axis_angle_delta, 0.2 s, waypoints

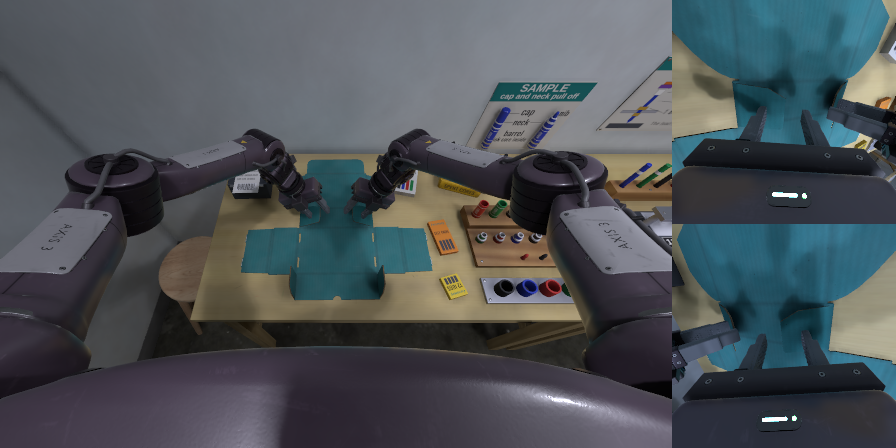R 590 -58 843, -1 44 -90, 1 -90 -44, 50. L 591 56 844, 1 -43 -90, 1 -90 43, 50. Base. Head 0 58. Camera 128 0 1525, 52 0 -85, 0 -100 0

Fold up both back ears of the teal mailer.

right position: -0.7 -2.0 2.7; rotation: -1.00 0.01 0.00 3.8
left position: -0.9 2.0 2.6; rotation: 1.00 0.03 0.00 3.7
base: 0.0 0.0 0.0
